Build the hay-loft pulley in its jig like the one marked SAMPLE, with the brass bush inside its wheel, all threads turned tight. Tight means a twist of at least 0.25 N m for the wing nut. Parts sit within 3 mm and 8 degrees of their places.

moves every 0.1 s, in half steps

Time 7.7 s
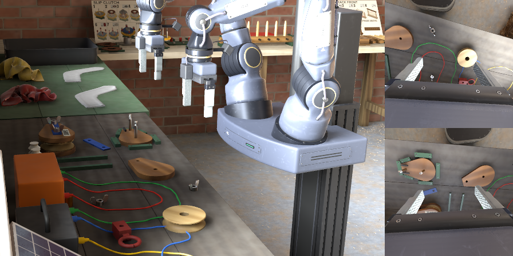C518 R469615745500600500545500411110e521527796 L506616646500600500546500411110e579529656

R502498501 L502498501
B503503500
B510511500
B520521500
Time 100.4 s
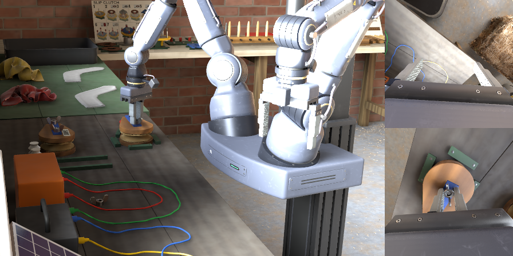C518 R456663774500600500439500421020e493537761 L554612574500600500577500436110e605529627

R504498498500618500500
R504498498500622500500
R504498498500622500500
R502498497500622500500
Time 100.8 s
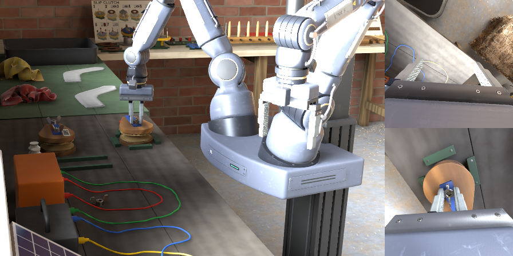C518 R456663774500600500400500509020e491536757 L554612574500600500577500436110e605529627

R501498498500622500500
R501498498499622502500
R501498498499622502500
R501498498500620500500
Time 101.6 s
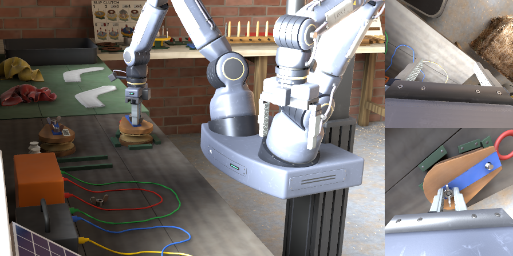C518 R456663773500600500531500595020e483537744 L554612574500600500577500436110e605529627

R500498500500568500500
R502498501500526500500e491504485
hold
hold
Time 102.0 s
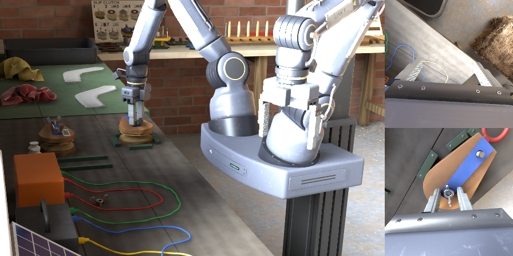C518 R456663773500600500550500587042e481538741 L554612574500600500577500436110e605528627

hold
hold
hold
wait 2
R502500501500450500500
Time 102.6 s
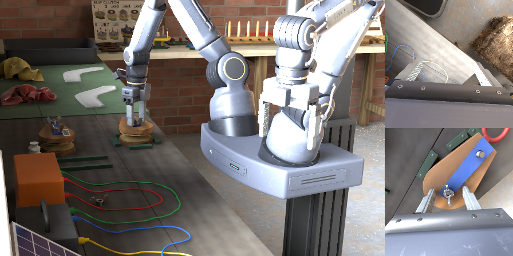C518 R456663773500600500546500589058e481538741 L554612574500600500577500436110e605528627

R502500501500400500500
R500498500499382502500
R500498500500380500500
R502498501500380500500
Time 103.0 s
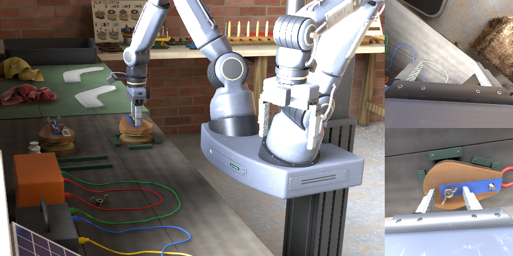C518 R456663773500600500462500592058e485537747 L554612574500600500577500436110e605528627

R502498501500378500500
R502498501500380500500
R501500498500382500500
R501500498500378500500
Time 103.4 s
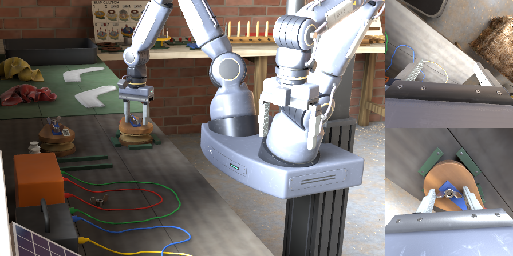C518 R456663773500600500404500527058e489536753 L554612574500600500577500436110e605528627

R502498501500380500500
R502498501500380500500
R502500501498382499500
R502500501498378499500
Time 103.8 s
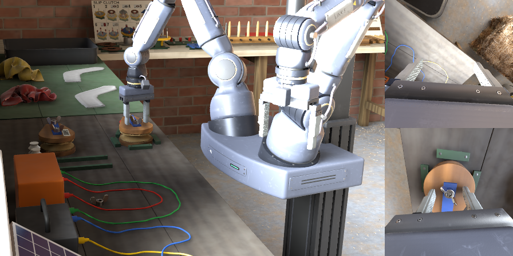C518 R456663774500600500418500442058e491536758 L554612574500600500577500436110e605528627

R500498500500380500500
R501498498500378500500
R503498499500380500500
R502500501500378500500
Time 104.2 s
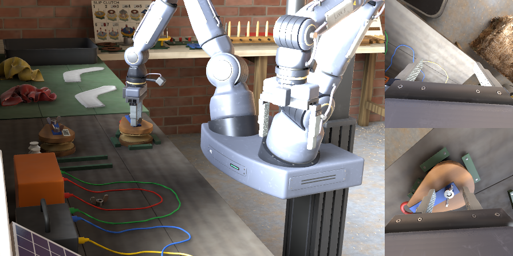C518 R456663773500600500484500401058e494537762 L554612574500600500577500436110e605528627

R502500501500380500500
R502500501500380500500
R501498498500382500500
R501498498500380500500
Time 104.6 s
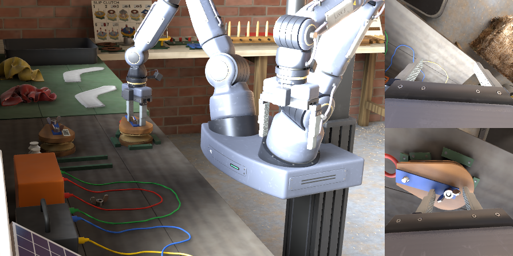C518 R456663773500600500575500434058e496537766 L554612574500600500577500436110e605528627

R500500500500380500500e513506522
R502500501500380500500
R502498501500380500500
R503498499500380500500
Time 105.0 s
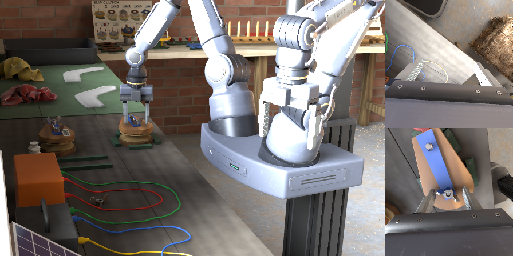C518 R456663773500600500599500517058e498538770 L554612574500600500577500436110e605529627

R501500498500378500500
R500500500500380500500
R502498501500388500460
R502498501500428500460
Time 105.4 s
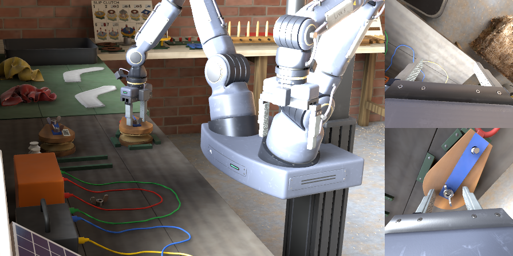C518 R456663773500600500560500580058e500540773 L554612574500600500577500436110e605529627

R502500501500472500460
R500500500500496500460
R500498500500502500465
hold
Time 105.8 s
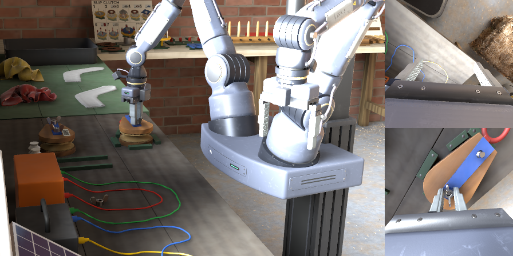C518 R456663773500600500550500587020e500540773 L554612574500600500577500436110e605529627

R502498501500508500500
R502498501500548500500
R502498501500590500500
R502498501500610500500
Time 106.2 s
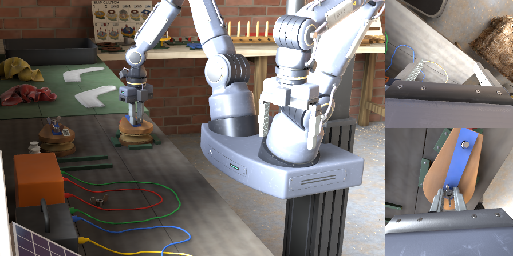C518 R456663773500600500582500557020e499539772 L554612574500600500577500436110e605529627

R502498501500614500500
R502498501500614500500
R502498501500616500500
R502498501500614500500
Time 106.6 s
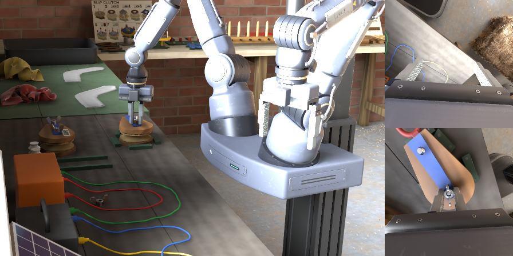C518 R456663773500600500597500477020e497538769 L554612574500600500577500436110e605529627

R502498501500616500500
R502498501500616500500
R503498502500612500500
R503498499500600500500
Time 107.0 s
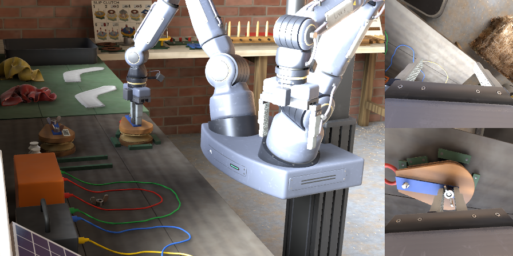C518 R456663774500600500549500413020e496537765 L554612574500600500577500436110e605529627

R501498498500586500500
R501498498500582500500
R503498499500580500500e496498495
R502498501500580500500
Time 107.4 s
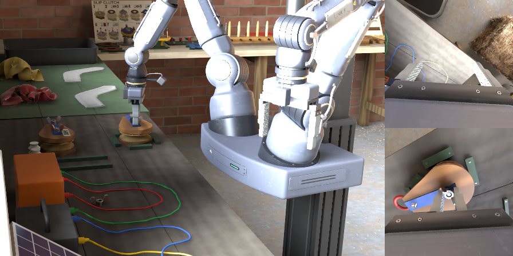C518 R456663773500600500492500400020e494537763 L554612574500600500577500436110e605528627

R502498501500574500500
R503498502500550500500
hold
hold
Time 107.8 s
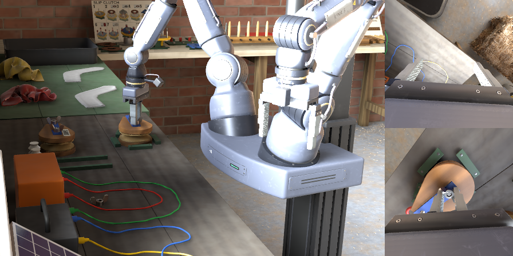C518 R456663773500600499466499406020e494537762 L554612574500600500577500436110e605528627

R504498500501506498538
hold
hold
hold
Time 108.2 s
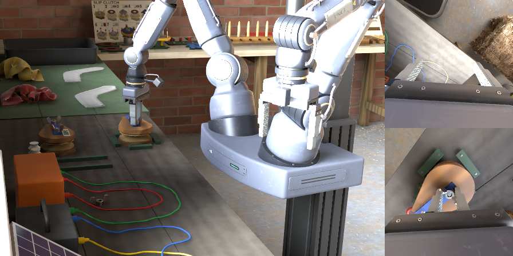C518 R456663773500600500464500407033e493537762 L554612574500600500577500436110e605528627

hold
R502500501
hold
hold
R500496500
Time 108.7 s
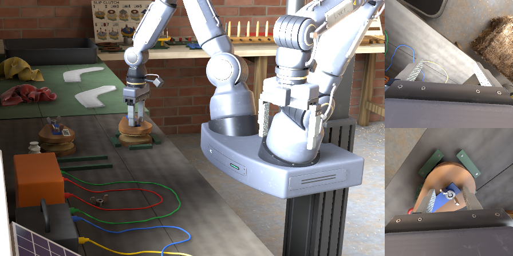C518 R456663774500600500463500407058e493537762 L554612574500600500577500436110e605528627

R500482500
R502466497501500503486
R500450484
R499442467500498500500
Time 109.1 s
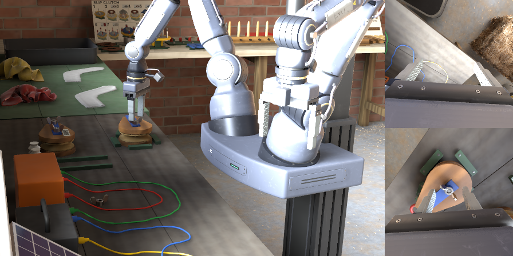C518 R456657772499600500463500407050e499533760 L554612574500600500577500436110e605528627

R495456436500496500500
R492482409498492499500
R488496385498486499500
R485500374500482500500
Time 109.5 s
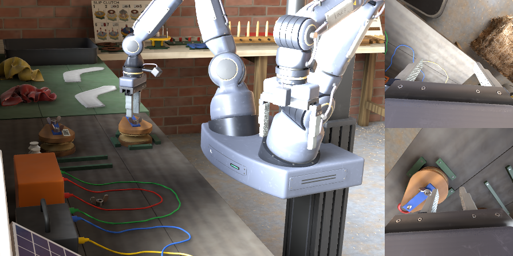C518 R454651754500600500469500405044e502531757 L554612574500600500577500436110e605528627

R488502366500478500500
R487500368500476500500
R489500364500474500500
R488500366498474499500
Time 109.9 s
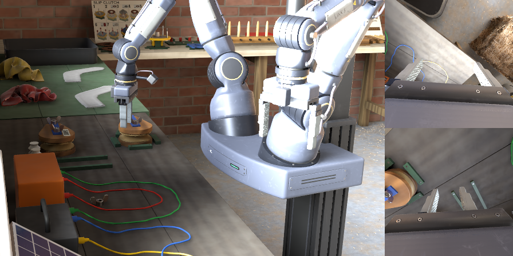C518 R452651725500600501487501401044e494532750 L554612574500600500577500436110e605528627

R488500371498476499500
R487500368497476501500
R488500366499474502500e448526440
R488500371500474500500
